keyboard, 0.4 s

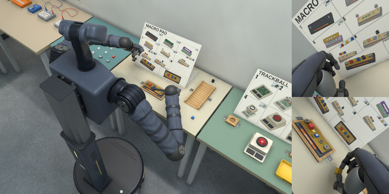R 140 1181 918, 0 100 -1, 28 1 96, 5, tips 18 32 107, 18 59 109, 7 45 63, -10 42 56, -22 42 51. L -65 1123 1226, 0 100 0, -47 0 -88, 17, tips 17 -24 107, 17 -69 108, 7 -43 74, -10 -41 66, -21 -39 59. Base. Camera 1236, -1 78 62, 100 1 0

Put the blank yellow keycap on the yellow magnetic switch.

R> a65 w82 e14 x5
